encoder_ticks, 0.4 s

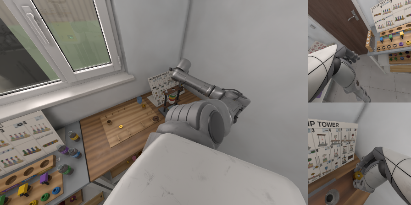R joints -42 56 43 108 34 -87 77, 176 -836 279, 1 1 -100, -9 -100 -1, 20, tips 15 32 134, 27 67 136, 7 69 135, -11 47 60. L joints -3 56 28 134 61 -96 22, 451 509 373, 0 0 -100, -100 0 0, 104, tips 9 10 133, 25 -112 135, 6 -113 135, -11 -113 131. Torso joints 811. Base. Head -66 44. Camera 85 -76 773, 29 -66 -70, -91 -40 0
1565,2688,2537,3272,2434,1062,2925,20,15,32,134,27,67,136,7,69,135,-11,47,60,2015,2685,2369,3574,2739,955,2299,104,9,10,133,25,-112,135,6,-113,135,-11,-113,131,811,0,0,2048,1295,2549

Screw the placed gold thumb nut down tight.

1667,2723,2479,3218,2398,842,3169,5,16,42,131,25,59,134,7,62,133,-11,47,60,2012,2683,2372,3575,2739,955,2298,104,9,10,133,25,-112,135,6,-113,135,-11,-113,131,811,0,0,2048,1296,2549
